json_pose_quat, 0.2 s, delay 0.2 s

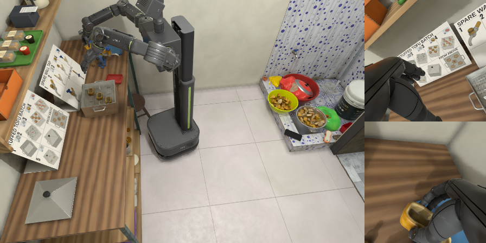R 479 -542 136, 4 28 -96, 39 -89 -25, 35, tips 13 15 105, 20 62 106, 5 61 106, -9 35 50, -18 34 45. L 488 140 436, 0 0 -100, -100 0 0, 81, tips 13 10 103, 18 -89 104, 3 -90 105, -11 -90 102, -24 -88 86. Base. Camera 476 1242 1266, -25 -55 -80, -91 42 0
{"right": {"position": [0.479, -0.542, 0.136], "rotation": [0.136, -0.971, -0.193, -0.047], "gripper": 0.035, "thumb": [0.013, 0.015, 0.105], "index": [0.020, 0.062, 0.106], "middle": [0.005, 0.061, 0.106], "ring": [-0.009, 0.035, 0.050], "little": [-0.018, 0.034, 0.045]}, "left": {"position": [0.488, 0.140, 0.436], "rotation": [0.000, 0.707, -0.707, -0.001], "gripper": 0.081, "thumb": [0.013, 0.010, 0.103], "index": [0.018, -0.089, 0.104], "middle": [0.003, -0.090, 0.105], "ring": [-0.011, -0.090, 0.102], "little": [-0.024, -0.088, 0.086]}, "base": [0.000, 0.000, 0.000]}

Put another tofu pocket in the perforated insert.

{"right": {"position": [0.506, -0.427, 0.154], "rotation": [0.148, -0.928, -0.339, -0.032], "gripper": 0.020, "thumb": [0.014, 0.019, 0.105], "index": [0.020, 0.060, 0.105], "middle": [0.005, 0.059, 0.105], "ring": [-0.008, 0.034, 0.051]}, "left": {"position": [0.488, 0.141, 0.436]}}
